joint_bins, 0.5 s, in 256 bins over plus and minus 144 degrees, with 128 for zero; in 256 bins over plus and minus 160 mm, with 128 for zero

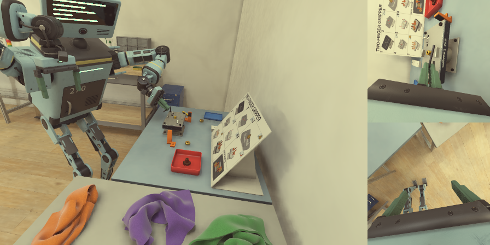R joints 11 135 35 115 133 -81 42, 407 -288 293, 0 0 -100, 0 -100 0, 110. L joints 135 43 -125 130 18 -71 25, 556 179 116, 87 -5 -49, -49 -7 -87, 4. Torso joints 387. Base. Camera 1117 -662 531, -42 79 -45, 87 50 7

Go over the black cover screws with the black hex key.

128 128 128 128 128 128 128 255 127 140 128 128 123 151 113 0 128 128 128 128
